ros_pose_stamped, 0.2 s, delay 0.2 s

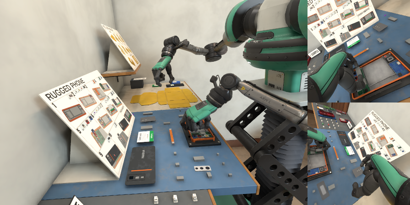R 407 -201 169, -11 11 -99, 74 67 0, 36, tips 15 12 112, 15 82 113, 7 44 74, -10 40 66, -22 39 59. L 318 11 31, 0 -16 -99, -100 -1 0, 14, tips 18 -26 107, 17 -66 108, 6 -44 66, -10 -41 60, -21 -40 54. Base. Camera 450 574 349, 3 -95 -32, -100 0 -8
right_pose: {position: {x: 0.4066, y: -0.2013, z: 0.1693}, orientation: {x: -0.404, y: -0.911, z: -0.029, w: 0.071}}
right_gripper: {position: 0.0357}
right_thumb: {thumb_x: 0.0151, thumb_y: 0.0121, thumb_z: 0.1117}
right_index: {index_x: 0.0148, index_y: 0.0819, index_z: 0.1127}
right_middle: {middle_x: 0.0065, middle_y: 0.0437, middle_z: 0.0739}
right_ring: {ring_x: -0.0102, ring_y: 0.0397, ring_z: 0.0656}
right_little: {little_x: -0.0216, little_y: 0.0389, little_z: 0.0593}
left_pose: {position: {x: 0.3176, y: 0.0105, z: 0.0308}, orientation: {x: 0.707, y: -0.703, z: 0.057, w: 0.058}}
left_gripper: {position: 0.0145}
left_thumb: {thumb_x: 0.0175, thumb_y: -0.0259, thumb_z: 0.1069}
left_index: {index_x: 0.0172, index_y: -0.0663, index_z: 0.1083}
left_middle: {middle_x: 0.0060, middle_y: -0.0444, middle_z: 0.0664}
left_ring: {ring_x: -0.0097, ring_y: -0.0410, ring_z: 0.0597}
left_little: {little_x: -0.0213, little_y: -0.0402, little_z: 0.0539}
base: {forward: 0.0000, left: 0.0000, turn_left: 0.000}

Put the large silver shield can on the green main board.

right_pose: {position: {x: 0.4067, y: -0.2013, z: 0.1692}, orientation: {x: -0.404, y: -0.911, z: -0.029, w: 0.071}}
right_gripper: {position: 0.0358}
right_thumb: {thumb_x: 0.0150, thumb_y: 0.0127, thumb_z: 0.1115}
right_middle: {middle_x: 0.0065, middle_y: 0.0437, middle_z: 0.0740}
right_ring: {ring_x: -0.0102, ring_y: 0.0398, ring_z: 0.0654}
right_little: {little_x: -0.0214, little_y: 0.0389, little_z: 0.0593}
left_pose: {position: {x: 0.3179, y: 0.0114, z: 0.0266}, orientation: {x: 0.707, y: -0.703, z: 0.057, w: 0.058}}
left_gripper: {position: 0.0000}
left_thumb: {thumb_x: 0.0172, thumb_y: -0.0280, thumb_z: 0.1055}
left_index: {index_x: 0.0176, index_y: -0.0620, index_z: 0.1067}
left_middle: {middle_x: 0.0060, middle_y: -0.0444, middle_z: 0.0663}
left_ring: {ring_x: -0.0099, ring_y: -0.0412, ring_z: 0.0596}
left_little: {little_x: -0.0209, little_y: -0.0402, little_z: 0.0538}
base: {forward: 0.0002, left: 0.0002, turn_left: 0.000}
